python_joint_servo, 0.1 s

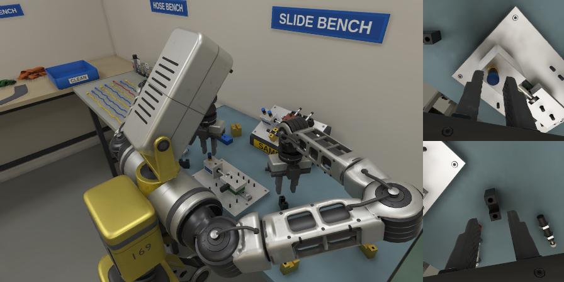R joints 110 40 -98 116 -73 88 17, 373 -127 87, 0 0 -100, 84 -54 0, 34. L joints 106 51 -84 130 -70 97 -68, 305 161 112, 0 0 -100, 51 -86 0, 25. Torso joints 323. Base. Camera -136 -461 659, 49 67 -55, 78 -62 -6
right.servo_j([1.926, 0.701, -1.703, 2.016, -1.282, 1.543, 0.299])
right.gripper.move(0.034)
left.servo_j([1.856, 0.883, -1.459, 2.275, -1.217, 1.701, -1.180])
left.gripper.move(0.025)
torso.move(0.323)
base.move(0.000, 0.000, 0.000)

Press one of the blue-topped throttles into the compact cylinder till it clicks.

left.servo_j([1.861, 0.881, -1.453, 2.271, -1.208, 1.708, -1.180])
